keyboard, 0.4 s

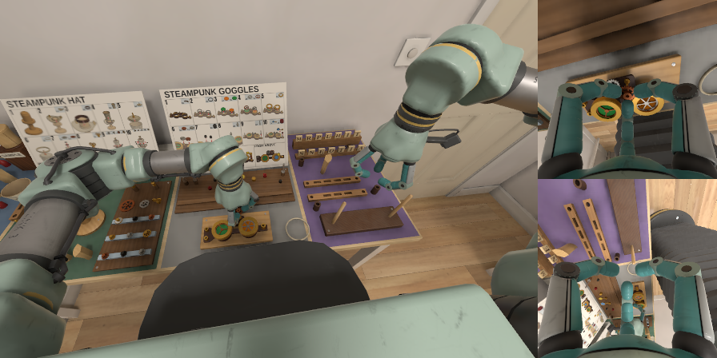R 243 353 280, 0 100 0, -56 0 -83, 25, tips 0 -21 132, 18 10 133, -18 10 133. L -92 528 283, 0 100 0, 92 0 39, 18, tips 0 18 132, 15 -9 133, -13 -7 132. Base. Head -8 52. Camera 1388, 0 79 61, 100 0 0

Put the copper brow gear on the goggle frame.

L> f21 s3 x15
